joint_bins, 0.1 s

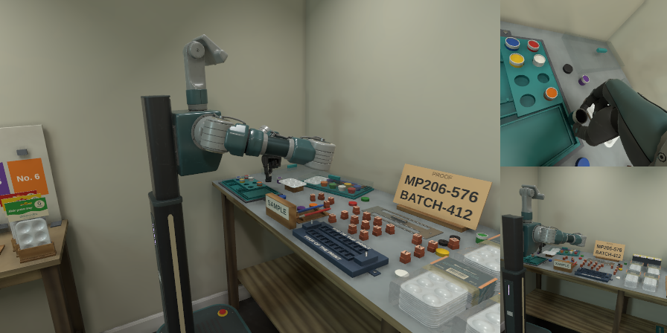R joints 75 23 -87 125 44 -77 62, 401 114 90, 0 0 -100, 76 65 0, 13, tips 15 28 124, 16 67 125, 6 45 66, -10 42 59, -21 41 54. Torso joints 640. Base. Camera -270 -1091 488, 42 87 -25, 90 -44 -4

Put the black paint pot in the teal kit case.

127 111 126 122 124 121 136 0 128 128 128 128 128 128 128 128 128 128 128 128 128 128 128 128 128 128 128
